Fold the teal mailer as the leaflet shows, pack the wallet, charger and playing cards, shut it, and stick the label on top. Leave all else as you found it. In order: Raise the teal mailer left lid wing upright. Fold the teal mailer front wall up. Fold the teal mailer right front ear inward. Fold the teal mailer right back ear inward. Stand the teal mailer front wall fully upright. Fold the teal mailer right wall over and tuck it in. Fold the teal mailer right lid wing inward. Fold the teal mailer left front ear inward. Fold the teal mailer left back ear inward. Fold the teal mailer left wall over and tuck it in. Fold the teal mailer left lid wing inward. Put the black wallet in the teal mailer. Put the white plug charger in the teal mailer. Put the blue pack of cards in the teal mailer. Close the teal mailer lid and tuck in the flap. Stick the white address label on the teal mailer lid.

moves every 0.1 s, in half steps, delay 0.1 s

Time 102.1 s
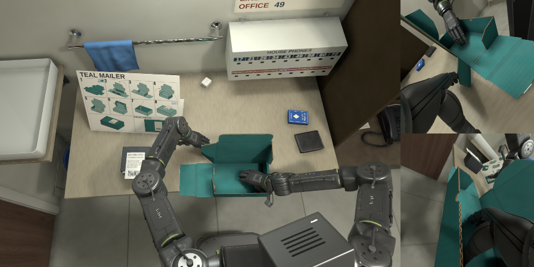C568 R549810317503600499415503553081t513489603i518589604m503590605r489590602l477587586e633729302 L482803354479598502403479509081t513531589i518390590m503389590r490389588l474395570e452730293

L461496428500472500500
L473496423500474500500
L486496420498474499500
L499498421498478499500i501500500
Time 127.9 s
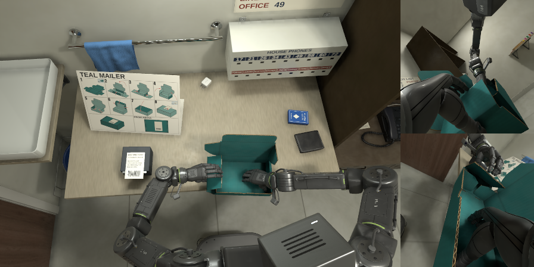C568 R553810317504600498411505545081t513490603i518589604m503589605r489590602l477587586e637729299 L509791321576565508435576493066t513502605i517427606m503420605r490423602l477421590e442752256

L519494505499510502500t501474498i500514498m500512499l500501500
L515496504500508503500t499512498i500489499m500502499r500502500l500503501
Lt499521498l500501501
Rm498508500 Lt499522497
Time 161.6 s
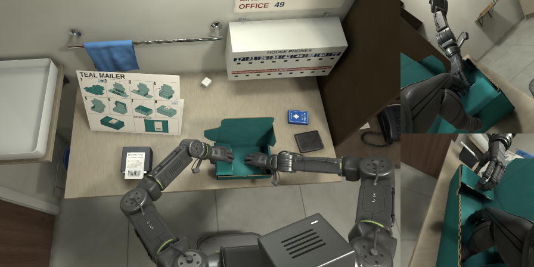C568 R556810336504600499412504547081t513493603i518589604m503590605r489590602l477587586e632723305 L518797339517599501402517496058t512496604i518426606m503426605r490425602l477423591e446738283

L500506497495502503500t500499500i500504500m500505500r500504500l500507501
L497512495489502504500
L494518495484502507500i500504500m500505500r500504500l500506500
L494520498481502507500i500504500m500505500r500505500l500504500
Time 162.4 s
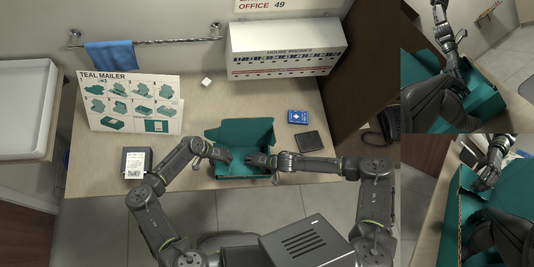C568 R556810336504600499412504547081t513493603i518589604m503590605r489590602l477587586e632723305 L516801337511598485401511496050t512495604i518435606m503430605r490434603l477437592e451738286

L493522499478502508500t501491500i500504499m500503499
L492520501479502509500r500502499l500499500
L492514501481502507500t500492500i500505500m500503500l500501500
Rt496494497 L492510501481502507500t500494500i500505500m500504501r500501500l500503500
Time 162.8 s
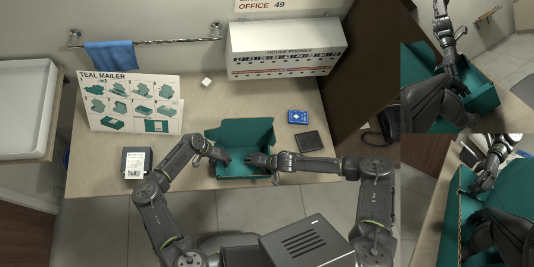C568 R556810336504600499412504547081t513493603i518589604m503590605r489590602l477587586e632723305 L515804337508597476400507496039t513486604i518437605m503433605r490434602l477437592e455738289

L493506499481500507500t500495499i500506499m500504500l500504500
L493504499479500509500t500495499i500506499m500505499l500505500
L492500501479500509500t500496499i500506499r500501500l500504500
L492496501481500507500t500497500m500503500l500501500
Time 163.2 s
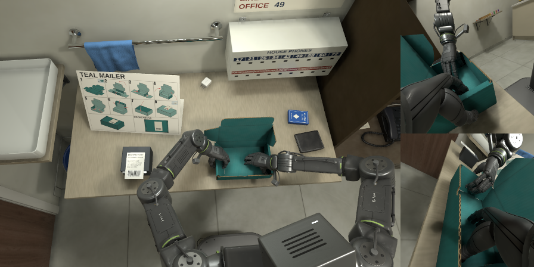C568 R556810336504600499412504547081t513493603i518589604m503590605r489590602l477587586e632723305 L514804337503593464400502496027t513480603i518442605m503439604r490435602l476441592e459738292

Rm498508501 L494492500485500506500t500496500i500505500m500503500r500501500l500501500
L496492499t500495499i500506499m500503500r500501500
L497490500t500494499i500507499m500504500r500501500
L499490502t500494499i500507499m500504500r500502500
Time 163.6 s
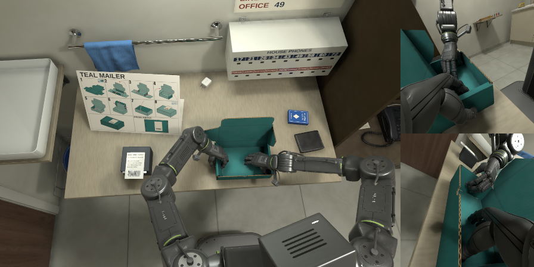C568 R556810336503600499412503547081t513494603i518589604m503590606r489590602l477587586e632723305 L513803336502591459400500496020t513475603i518445605m503442605r490436602l476442592e461737294

L497492503t500494499i499507499m500504500l500501500
L499492502t501493498i499509498m500505499r500502500
Rm498508499 Lt501491498i499509498m500505499r500502500l500501500
Lt501490497i500509498m500504499r500502500l500501500
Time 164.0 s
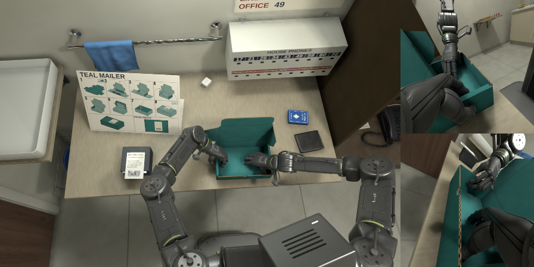C568 R556810336503600499412503547081t513493603i518589604m503590606r489590602l477587586e632723305 L513802336502591459400500496012t513472603i517449605m503446604r490439602l476443592e461737294

Lt501488496i500509497m500504499r500502500
Lt502487496i500509497m500504499r500502499l500502500
Lt502486495i500510497r500503499
Lt502484494i500511496m500504499
Lt502483494i499512496m501505499l501502500
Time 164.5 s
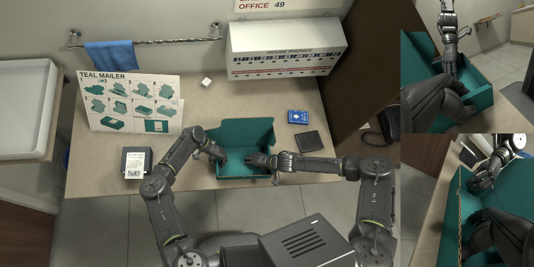C568 R556810336504600499412504547081t513493603i518589604m503590605r489590602l477587586e632723305 L513802336502591459400500496009t513471603i518451605m503449604r490443601l477445592e460737294

Lt502482493i499512496r500501500
Lt502480492i499513495m500506498r500501500
Lt503479491i499514495m500506498r500501500l500501500
Lt503477490i499514495m500506498r500502500l500501500
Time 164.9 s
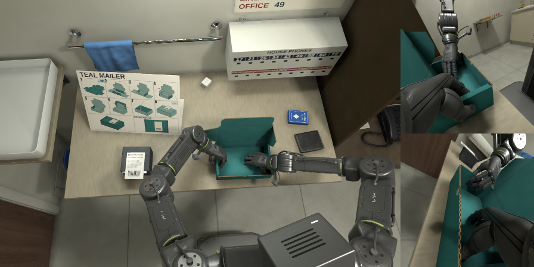C568 R556810336504600499412504547081t513493603i518589604m503590605r489590602l477587586e632723305 L513802336502591459400500496005t513469603i518453605m503452604r490444601l477447592e460737294

Lt503477489i499514494m500505498l500502500
Lt503476488i499516493m500506498
L502500501t503474487r500502500
L502504501t504473487i497517493m501507498l500502500
L500516500t504472485i494517492m501506497r500502500
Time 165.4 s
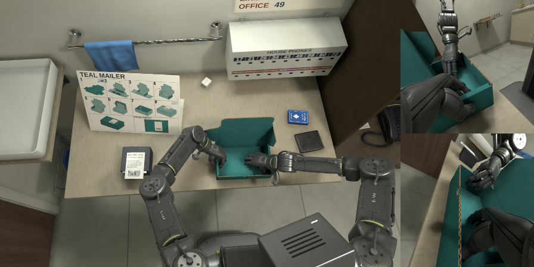C568 R556810336504600499412504547081t513493603i518589604m503590605r489590602l477587586e632723305 L513802336502591459400500495004t513469603i521453605m503452605r490446601l477449592e460736294

L500528500
L502538501t504471484i499519491m500507497r500502500l500502499
Rt497493497 L502548501
L501554498m500508497r500502500
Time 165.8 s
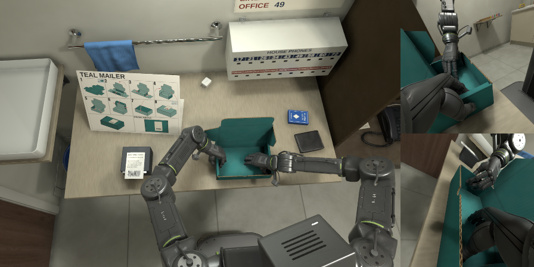C568 R556810336504600499412504547081t512494603i518589604m502590605r489590602l477587586e632723305 L513804337502591460400500495004t515469603i518453606m504452604r490448601l477451591e463737294

Rt498493497m500507500 L501552498
Lt501472485r500502500
hold
Rt499493497 Lr500502499
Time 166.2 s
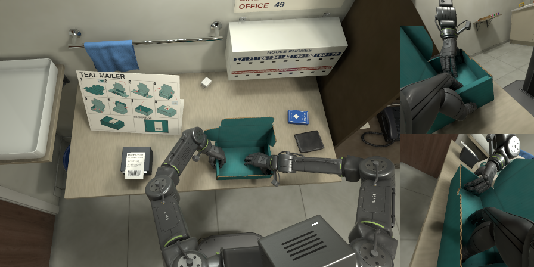C568 R556810336504600499412504548081t512494603i518589604m502590605r489590602l477587586e632723306 L513807337502592461400501496004t517469603i516454605m504453604r490450601l477451591e465739294

Rm501507500
L500530497496500502500
hold
Rm501506500
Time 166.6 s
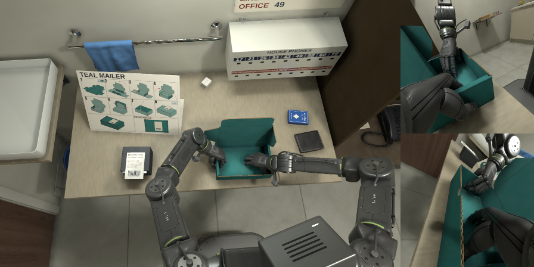C568 R556810336504600499412504548081t512494603i518589604m502591605r489590602l477587586e632723306 L513807337502592462400500496004t517469603i516454605m504453604r490452600l477452591e465739294

Rt500492497
Rm502506500 Lt499475487i500516492m500506497r500500501l500499500
Lt499478490i500514494m500505498
Lt498480491i500513494m500504498
L498528496t498481492i499512495
Rm502505501 Lt498482493i499511496m500503499r500501500l501499501
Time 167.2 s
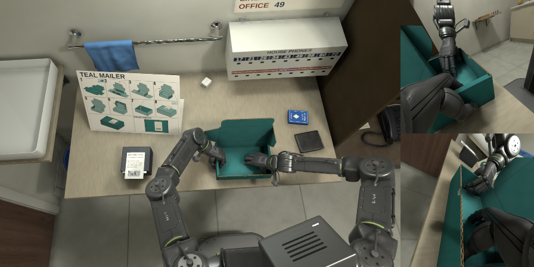C568 R556810336504600499412504548081t513494603i518589604m503591605r489590602l477587586e632723306 L513808337502593462400500497004t518471603i518455605m503454604r490452601l476451591e465739294

Rt500492497 Lt497483494i499510496
L498526496
Ll501501500
Rm501504500 Lt498483494i500509496
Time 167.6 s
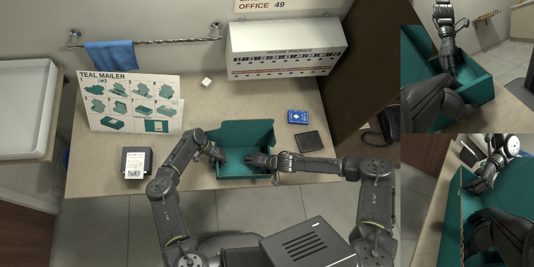C568 R556810336504600499412504548081t513494604i518589604m504591605r489590602l477587586e632723306 L513808337501593463400500497005t517472604i517455605m503454604r490452601l477450592e465739294

Lm501502499
hold
Lt498491497i499505498m500501499
Lt500499500i499500500m499500500
Rm501503501 Lt500501500i500499500m499499500r500499500l500499500
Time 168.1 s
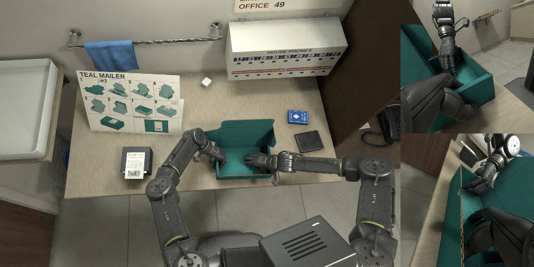C568 R556810336504600499412504548081t514494604i518589604m504591605r489590602l477587586e632723306 L513809337501593463400500497006t517473604i518455605m503454604r490452601l477451592e465739294

Rt499493497 Lt500501500i500498500m500498500r500498500l500498500
Lt500501500i500498500m500497500r500497500l500497500
Rt498493497 Lt500502499i500497500m500497500r500497500l501496500
Lt498508500i500489500m500491501r500491501l500492500
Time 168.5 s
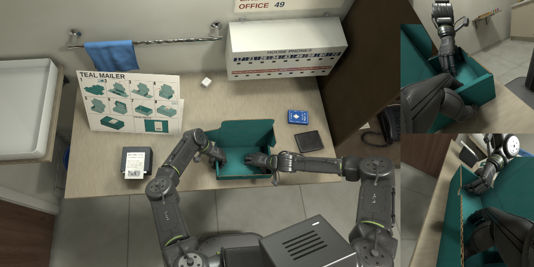C568 R556810336504600499412504548081t514493603i518589604m504590605r489590602l477587586e632723306 L514809337501593464400500496011t517475604i518453605m503452604r490450601l476449592e464739294

Lt497513500i500484500m500485501r500487501l501486500
Lt496510500
Lt497504500r500491500l501492500
Rm500502502 Li500497500r500492500
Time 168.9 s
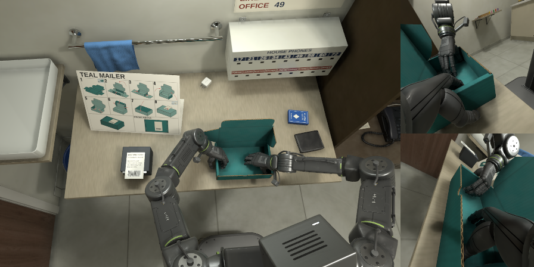C568 R556810336504600499412504548081t514493603i518589604m504590605r489590602l477587586e632723306 L514809337501593464400500496037t514486604i518437605m503437605r490438602l476434592e464739294

Lm500499500r499493500
Rt497493497 L495512493e509498505
L491496492494500500500
Rm500502501 L491480492500500500500
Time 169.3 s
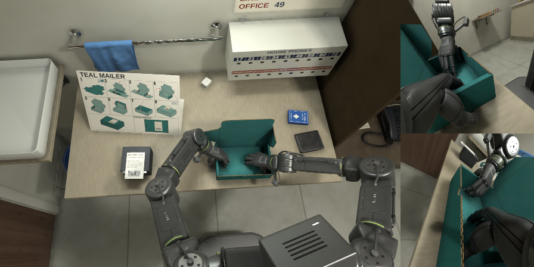C568 R556810336504600499412504548081t514493603i518589604m504590605r489590602l477587586e632723305 L514809337501593464400500496038t513486604i518436605m503436605r489432602l476433592e464739294

L492464494507500501500r500502500
L495460496511498499500r500503500
L497468497
Rt496495497
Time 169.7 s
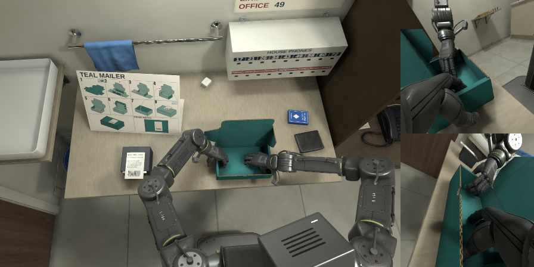C568 R556810336504600499412504548081t514492603i518589604m504589605r489590602l477587586e632723305 L512804337501595468400500496038t513486604i518436605m503436605r489433602l477433592e456736292

Rm499503501
Rt496494497 L500500500500500500500
Rm499503501
Rt495494497
hold
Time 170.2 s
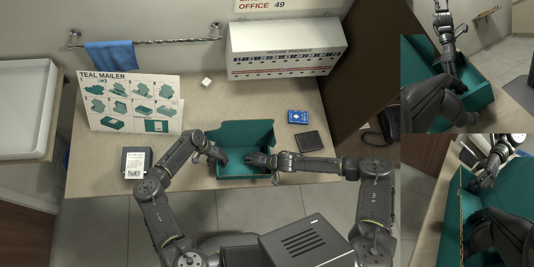C568 R556810336504600499412504548081t514492603i518589604m504589605r489590602l477587586e632723305 L512803337501595469400500496038t513486604i518436605m503436605r489434602l477433592e456736291

hold
Rm499504501 L500476503512500502500t500506500i500494500m500494500r500495500l500495500
Rm499504502 L497450503525498505500t500511500i500489500m500488500r500490500l500490499
L492428501531496510500t500516500i500485500m500484500r501486500l500487497
L480420499528492516500t500517499i500485500m500483500r501484500l500487495e430446483
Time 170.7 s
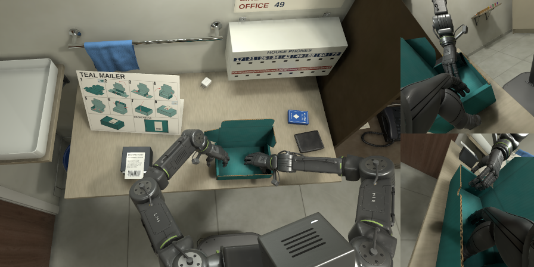C568 R556810336504600499412504548081t514492603i518589604m504589605r489590602l477587586e632723305 L512797337499598478400498495059t513496604i518425605m503424605r489424602l476423591e450733290

L453426503522490521500t500517497i500483497m500483498r500483499l500487493
Rt495494497 L425436508516488521500t500517494i500483494m500483495r500483496l500486491
L403444513513488522500t500517492i500483491m500483492r500483491l500486489
L392450514513486522500t497516490i500483488m501484490r500486490l499487489
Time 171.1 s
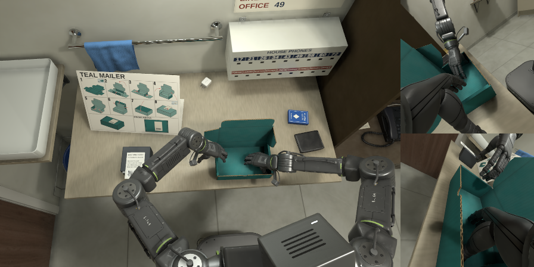C568 R556810336503600499412503548081t513492603i518589604m503589606r489590602l477587586e632723305 L503787338489599489401488489081t513518599i518403599m503402600r490402598l476405581e440725286

L386450514512486523500t500513490i500487490m501488491r500487490l498489489
Rm499505500 L388452518512486523500m500492494
L398458537508488522500l499497496
L415464561503490521500
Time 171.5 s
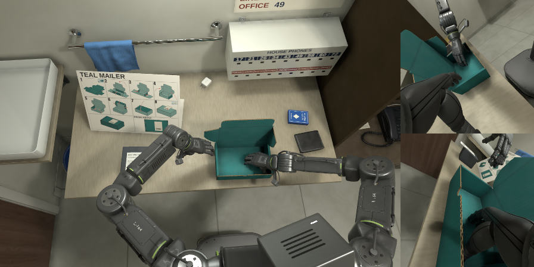C568 R555810336504600499412504548081t513492603i518589604m503589605r489590602l477587586e632723305 L485779341479598494404478481081t513531589i518390590m503389591r490390588l474395570e432718281

Rm499505501 L428470586499492523500e526472543
Rt495495497 L445476597495492522500e548476564
L477486590484488513500e569478579
Rm499506501 L512496576473484504500e588482585
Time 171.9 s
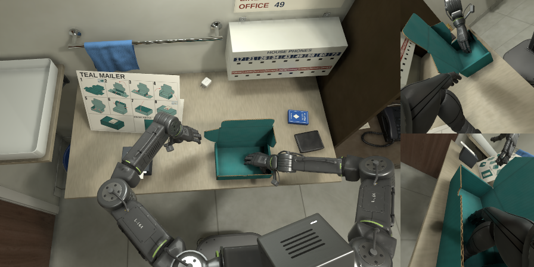C568 R555810336504600499412504548081t513492603i518589604m503589605r489590602l477587586e632723305 L475775355469594488409467476081t513531589i518390590m503389591r490389588l474396571e438715289

L542502562464482496500e607484587
L557506548464480493500e612486584
L551502517474486494500e567486548
L535500483485490496500e511480515
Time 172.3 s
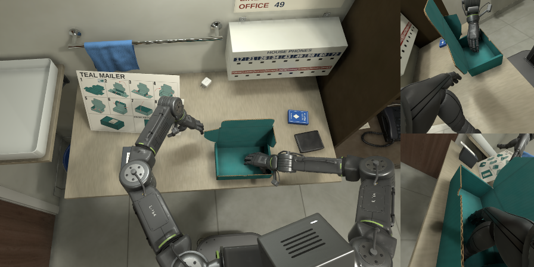C568 R556810336503600499412504548081t513493603i518589604m504589605r489590602l477587586e632723305 L483776361474592469410466474081t513531589i518390590m503389591r490389588l474396571e453713301

L519500453e463478485
L509504437500496500500e439478464
L510508432506494502500
L517508433512490505500
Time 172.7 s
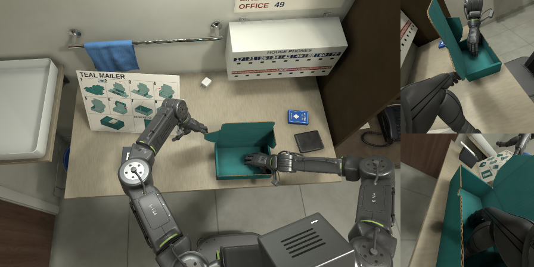C568 R556810336504600499412504548081t513493603i518589604m503589605r489590602l477587586e632723305 L484776353475592469411465472081t513531589i517390589m503389591r490389588l474396571e446709298

L527508437518484507500
L537506440521478510500
Rt496494498 L549504447522474511500
Rt496494497 L557502454521470510500i504499500
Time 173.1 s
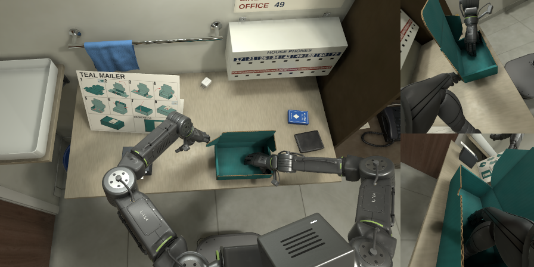C568 R555810336504600499412504548081t513492603i518589604m503589605r489590602l477587586e632723305 L488777344473593476416465459081t513531589i515392590m503389591r490389588l474396571e438707291

Rm499507500 L564500465518466507500
L564500473512460505500i505497499
L565500482507454504500i504497498e516496516
L561500489503450503500e523498522
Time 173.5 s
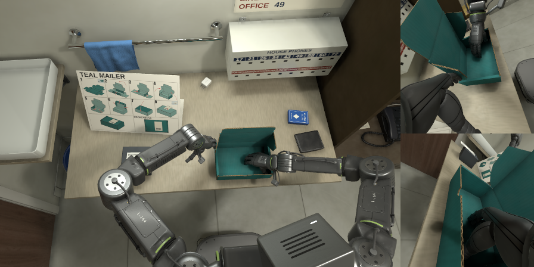C568 R555810336504600499412504548081t513493603i518589604m503589605r489590602l477587586e632723305 L497777339474594478428466440081t513531589i518392591m503389591r490389588l474396571e437706291

L560502493502448501500i503497497e528500526
L558504496500448500500i503497497
L558506499500448500500
Rm500507500 L556508502500448500500i501497498
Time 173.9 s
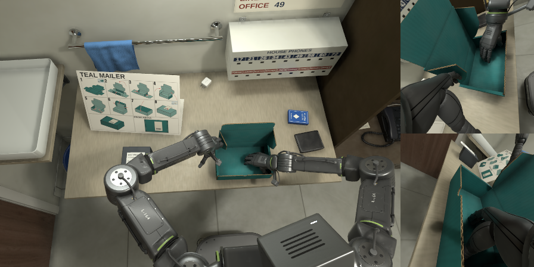C568 R555810336504600499412504548081t513493603i518589604m503589605r489590602l477587586e632723305 L506777338481594472447466422081t513531589i519390589m503389591r490389588l474395571e441707294

L555508507500446500500e541508529
Rm500508500 L552508510500446500500m501500499e542502530
L549506513500446500500
L548506517500448500500i500499500
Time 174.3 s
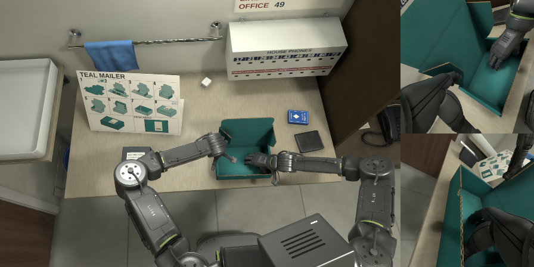C568 R556810336504600499412504548081t513493603i518589604m503590605r489590602l477587586e632723305 L515778338490594468471466411081t513531589i519388589m503390591r490389588l474395570e447708299

L546506520500448500500i499500500m501499499
L545508524500448500500
L540508533500452500500i499501500e556506529
L533510541500460500500e552490528
